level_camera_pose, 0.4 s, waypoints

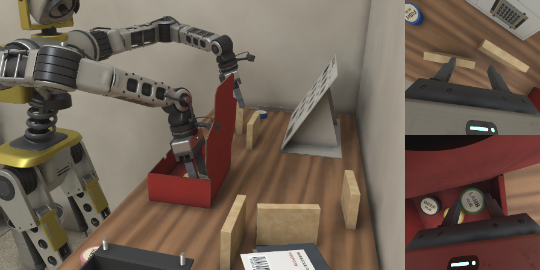R -6 464 955, 28 96 -7, -26 0 -97, 55. L 137 392 1435, 34 94 0, 0 0 -100, 73. Base. Camera 515, 0 34 94, 100 0 0
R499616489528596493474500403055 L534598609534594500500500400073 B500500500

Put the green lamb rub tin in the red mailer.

R499623488528596493474500404065 L543600632537593503507500400077
